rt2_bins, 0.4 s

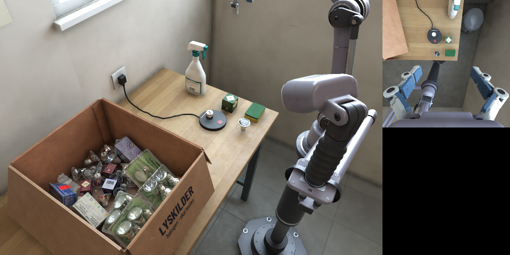R 419 -151 1227, 0 0 -100, 0 -100 0, 106. Camera 18 780 1662, 38 -58 -72, -84 -55 0

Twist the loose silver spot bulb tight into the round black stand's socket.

0 125 131 117 131 126 146 12
